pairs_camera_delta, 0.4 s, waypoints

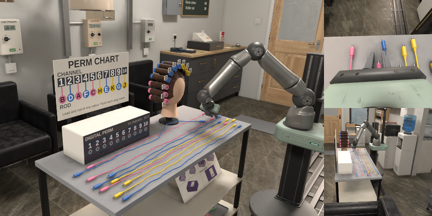R 320 49 1806, 38 50 77, 82 21 -54, 20. Base. Camera 1429, 4 -95 -32

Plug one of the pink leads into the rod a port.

position x=-23 y=+9 z=-31 | base forward=+0 left=+0 turn_left=+0.0
